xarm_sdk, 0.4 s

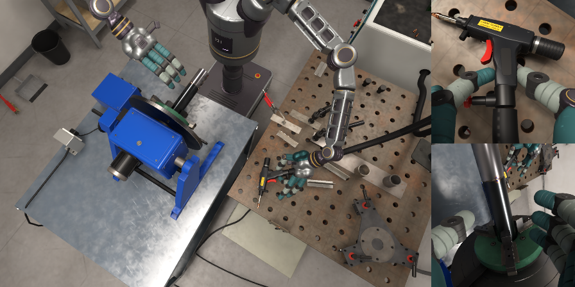R 673 59 1362, 0 71 -71, 20 69 69, 98, tips 0 -64 232, 37 62 234, 0 62 234, -37 62 234. L 652 700 825, 38 -41 -83, -79 -61 -6, 32, tips 0 36 231, 37 -139 226, 0 -25 234, -37 -124 232. Camera 1091 591 2332, -25 -20 -95, -53 85 -4
right.set_servo_cartesian([673.3, 59.4, 1362.3, 135.7, -8.1, 171.6])
right.set_gripper_position(411)
right.move_thumb(0.0, -64.2, 231.8)
right.move_index(36.8, 61.7, 234.4)
right.move_middle(0.0, 61.7, 234.4)
right.move_ring(-36.8, 61.7, 234.4)
left.set_servo_cartesian([651.5, 699.7, 825.2, -175.8, -33.5, -54.5])
left.set_gripper_position(136)
left.move_thumb(0.0, 35.9, 231.1)
left.move_index(36.8, -138.7, 226.3)
left.move_middle(0.0, -24.7, 233.7)
left.move_ring(-36.8, -124.2, 232.1)

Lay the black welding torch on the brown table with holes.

right.set_servo_cartesian([687.2, 81.2, 1345.4, 143.6, -1.2, 178.7])
right.set_gripper_position(416)
right.move_thumb(0.0, -64.7, 231.9)
right.move_index(36.9, 62.2, 234.5)
right.move_middle(0.0, 62.2, 234.5)
right.move_ring(-36.9, 62.2, 234.5)
left.set_servo_cartesian([647.7, 703.5, 785.3, -175.8, -32.9, -54.2])
left.set_gripper_position(74)
left.move_thumb(0.0, 18.8, 226.0)
left.move_index(36.9, -138.6, 226.4)
left.move_middle(0.0, 0.2, 223.7)
left.move_ring(-36.9, -123.8, 232.3)
